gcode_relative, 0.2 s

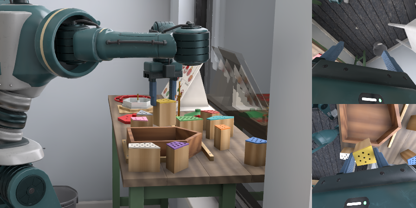R 348 -262 1026, 0 -1 -100, 96 -30 0, 54. L 305 484 1105, 0 0 -100, 0 100 0, 110. Base. Camera -683 -1239 1305, 70 68 -20, 70 -71 1

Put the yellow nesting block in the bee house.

T1 G91 G1 X-17.7 Y32.8 Z-7.4 A-0.2 B0.0 C-13.3 S38.0
